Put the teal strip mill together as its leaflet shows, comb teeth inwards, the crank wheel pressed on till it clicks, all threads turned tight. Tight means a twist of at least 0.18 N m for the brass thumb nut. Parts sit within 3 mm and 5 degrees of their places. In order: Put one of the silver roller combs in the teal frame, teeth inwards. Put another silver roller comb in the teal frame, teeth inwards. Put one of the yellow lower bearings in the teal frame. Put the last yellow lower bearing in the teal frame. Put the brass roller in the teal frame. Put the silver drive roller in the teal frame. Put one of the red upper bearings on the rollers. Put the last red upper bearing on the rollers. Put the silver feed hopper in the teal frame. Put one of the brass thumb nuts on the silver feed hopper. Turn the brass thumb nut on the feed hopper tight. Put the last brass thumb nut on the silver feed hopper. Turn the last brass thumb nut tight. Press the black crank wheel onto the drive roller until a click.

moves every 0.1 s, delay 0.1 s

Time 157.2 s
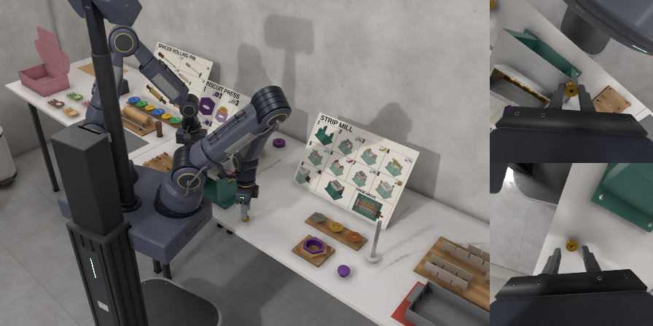C534 R501771573500600500522500597041e518644538 L452746622500600500403500526027e402627622

L498500500500551500500
L498500500500552500500
L498500500500551500500
L498500500500552500500
L497500500500551500500
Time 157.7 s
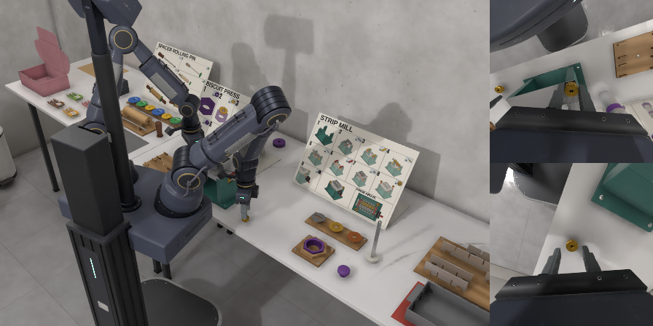C534 R501771573500600500522500597041e518644538 L452746622500600500458500591027e400630632

L497500500500550500500
L497500500500552500500
L497500500500552500500
L498500500500551500500
L498500500500551500500
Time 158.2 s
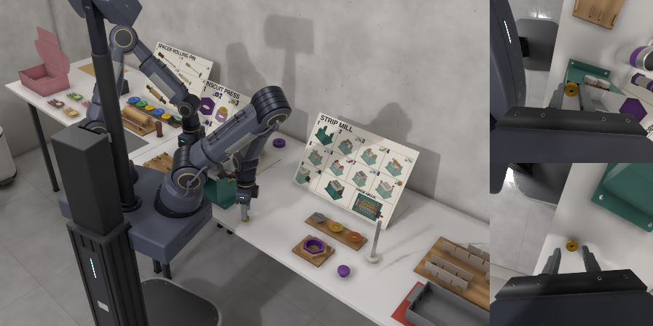C534 R501771573500600500522500597041e518644538 L452746622500600500560500580027e398634641

L498500500500551500500
L498500500501550500500
L498500501501550500500
L498500501500552500500
L498500501500551500500e498515519
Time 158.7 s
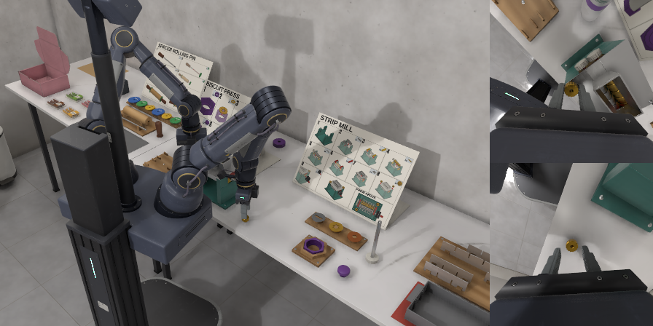C534 R501771573500600500522500597041e518644538 L452747622500600500600500496027e396640650

L498500500500551500500
L498500500500551500500
L498500500500549500500
L498500500500539500500
L498499500500528500500
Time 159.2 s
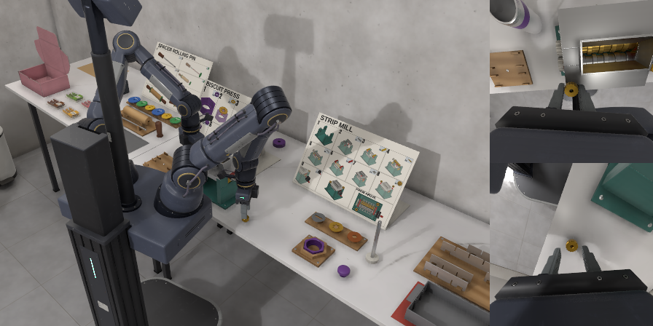C534 R501771573500600500522500597041e518644538 L452747622500600500554500416027e395647658

L498500500500523500500
L498500500500522500500
L499500500500522500500
L499500500500520500500
L499500500500513500500
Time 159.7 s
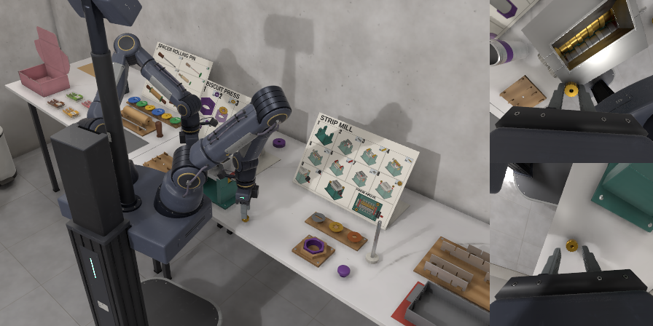C534 R501771573500600500522500597041e518644538 L452747622500600500510500401027e395651662

hold
hold
L499499500500507500500
L499499500500514500500
L499499500500517499500
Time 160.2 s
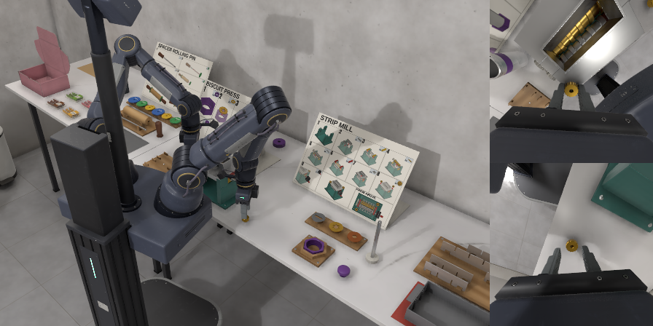C534 R501771573500600500522500597041e518644538 L452747622500600500495500400027e395652663

L498499500500516499500
L498499500500510500500
hold
hold
L498500500501501500514
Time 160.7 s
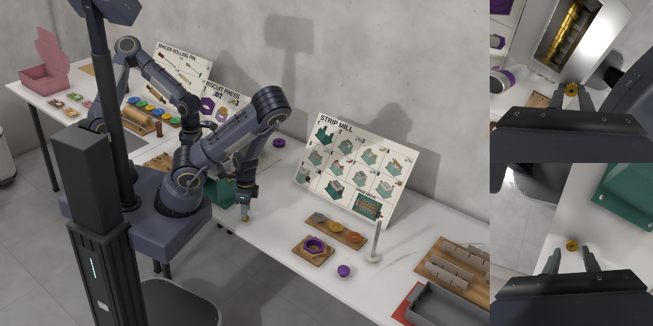C534 R501771573500600500522500597041e518644538 L452747622500600500475500403026e395653664

hold
hold
L498499500500501500500
hold
hold
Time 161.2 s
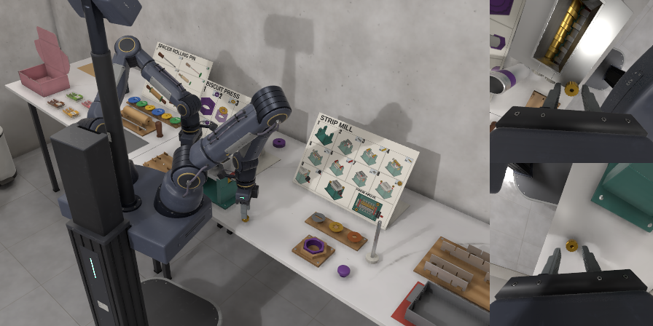C534 R501771573500600500522500597041e518644538 L452746623500600500474500403040e395653664

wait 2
R499503500 L499497499
R499508500 L499493500
R499513500 L499486501500499500500
R499515500 L496480502500497500500e488493498
R499512500 L491479508500490500500e480490498
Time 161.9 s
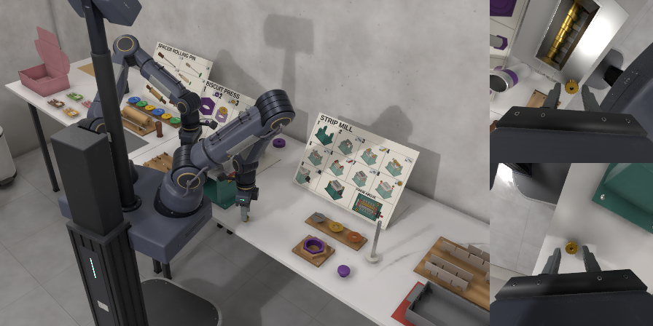C534 R501775573500600500522500597041e522649539 L452743623500600500475500403040e393652663

R499507500500500500460 L485482515500482500500
L478487523500474500500
L472493530500467500500
L470498532500464500500
L469499534500462500500
